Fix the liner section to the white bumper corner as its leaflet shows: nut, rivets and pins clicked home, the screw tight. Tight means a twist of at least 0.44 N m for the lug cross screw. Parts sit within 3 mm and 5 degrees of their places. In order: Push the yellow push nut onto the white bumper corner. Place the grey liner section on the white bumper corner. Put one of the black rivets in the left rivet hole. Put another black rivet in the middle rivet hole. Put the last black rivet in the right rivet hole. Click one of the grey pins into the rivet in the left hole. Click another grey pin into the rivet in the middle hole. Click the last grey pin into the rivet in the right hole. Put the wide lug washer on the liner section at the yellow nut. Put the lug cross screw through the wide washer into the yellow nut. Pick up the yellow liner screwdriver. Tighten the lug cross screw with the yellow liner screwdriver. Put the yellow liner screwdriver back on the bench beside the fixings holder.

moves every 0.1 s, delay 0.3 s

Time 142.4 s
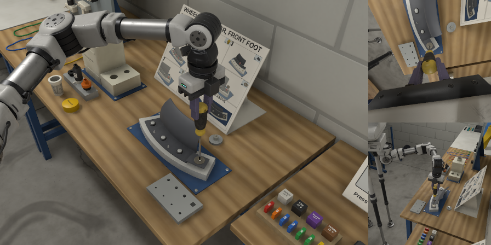C542 R509652425501600501589499546031e423609451

R499506500500562502500e499498500
R500507500500562502500
R500506501500562502500
R500506501500558502500
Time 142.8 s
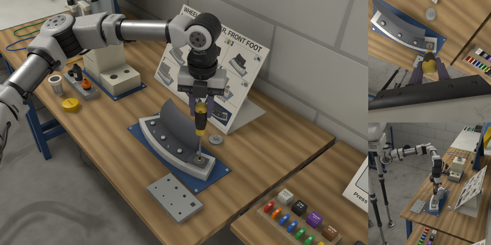C542 R509652425501600501592499461031e423609451

R499506501500537502500
R499506500500515501500
hold
hold
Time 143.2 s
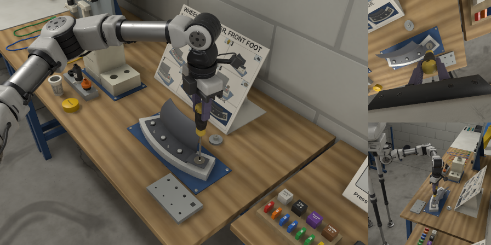C542 R509652425501600500535500406031e424612452

R500502501500498501500e501496499
R500499501500494501500e499488498
R499498500500492501500e498483497
R499497500501487501500
